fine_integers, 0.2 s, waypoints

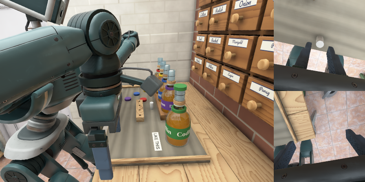R 310 -318 234, 0 0 -100, 0 -100 0, 110. L 258 47 102, 0 0 -100, 2 -100 0, 34. Base. Camera 371 -546 443, -2 93 -38, 100 0 -5
31004,-31829,23372,31415,4,-6,11000,25845,4700,10211,31392,389,25,3439,0,0,0

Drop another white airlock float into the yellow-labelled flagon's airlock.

30976,-31811,23348,31418,4,-10,11000,25334,4318,9549,31357,392,5,3439,-12,-3,0
